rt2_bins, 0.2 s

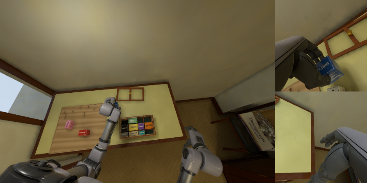R 350 -269 1103, 0 0 -100, 100 0 0, 96, tips 15 -12 123, 26 105 124, 5 106 125, -16 106 122, -40 102 103. L 418 310 1010, 0 0 -100, -87 -49 0, 39, tips 16 -19 124, 23 -73 125, 5 -72 125, -12 -43 56, -28 -40 51. Base. Camera 221 22 1783, 44 16 -88, 34 -94 0

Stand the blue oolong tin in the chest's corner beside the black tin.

0 128 128 128 128 128 128 0 128 128 128 128 128 128 128 128 128 128 128 128 128 128 128 128 128 128 128 128 128 191 128 128 128 128 128 128 128 128 128 128 128 128 128 128 128 95 98 123
